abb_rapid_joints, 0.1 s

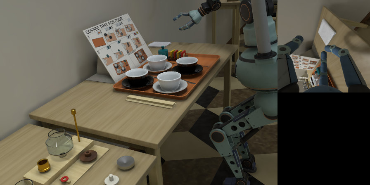R joints 49 33 112 93 59 56, 465 -275 875, 78 31 -55, -61 16 -78, 45, tips 0 -68 147, 10 6 147, -10 6 147. Torso joints 190. Base. Camera -274 1496 1305, 49 -77 -41, -86 -49 -11
MoveAbsJ [48.9,32.8,111.7,93.1,58.9,56.4], vmax, fine, tool0;
g_MoveTo 45.3;
Set_thumb [0.0,-68.3,146.7];
Set_index [10.1,5.8,146.8];
Set_middle [-10.2,6.2,146.6];
Set_torso [190.4];
Set_base [0.0,0.0,0.0];

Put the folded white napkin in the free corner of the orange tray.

MoveAbsJ [48.4,34.3,107.5,87.9,59.8,44.8], vmax, fine, tool0;
Set_thumb [0.0,-68.4,146.7];
Set_index [10.1,5.6,146.8];
Set_middle [-10.3,6.1,146.5];
Set_base [-0.1,0.2,0.0];
